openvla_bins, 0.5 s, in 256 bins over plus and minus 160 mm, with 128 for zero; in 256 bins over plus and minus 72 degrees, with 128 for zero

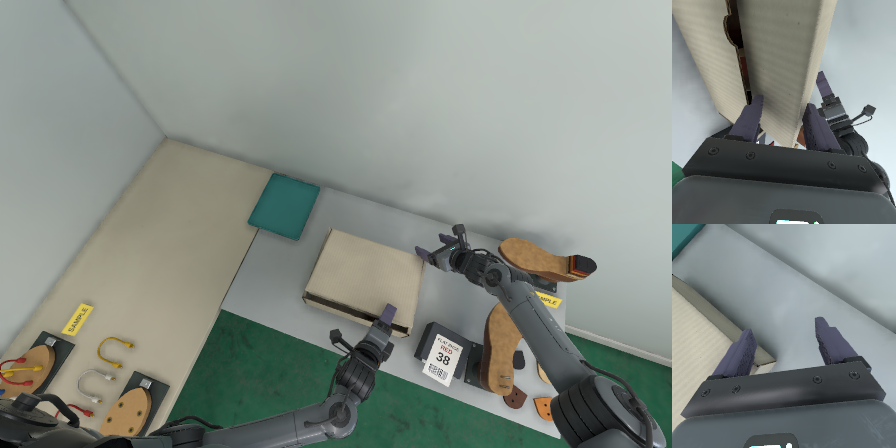R 295 65 928, -32 -24 92, 88 -43 19, 80. L 133 249 800, 44 -39 81, 30 -78 -55, 54. Base. Head 20 66. Camera 1791, 0 -41 -91

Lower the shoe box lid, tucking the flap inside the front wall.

128 128 128 128 128 128 217 122 135 132 110 117 133 190 128 128 128 128 128
